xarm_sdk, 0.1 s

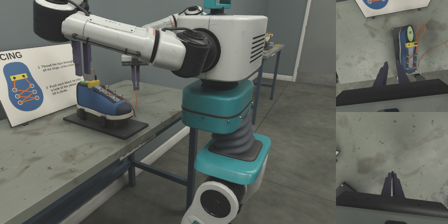R 548 -205 930, 0 -1 -100, -80 -60 1, 6. L 490 179 1094, 7 0 -100, -3 -100 0, 28. Base. Camera -227 812 1301, 46 -81 -37, -86 -50 1
right.set_servo_cartesian([548.0, -204.8, 930.1, 179.6, -0.6, -53.0])
right.set_gripper_position(40)
left.set_servo_cartesian([490.2, 179.2, 1093.7, -179.9, -4.2, -1.6])
left.set_gripper_position(184)
base.move(0.0, 0.0, 0.0)

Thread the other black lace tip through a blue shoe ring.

right.set_servo_cartesian([509.2, -165.3, 953.4, 179.2, -0.2, -45.7])
right.set_gripper_position(0)
left.set_servo_cartesian([488.3, 172.8, 1090.0, -179.9, -2.6, -1.6])
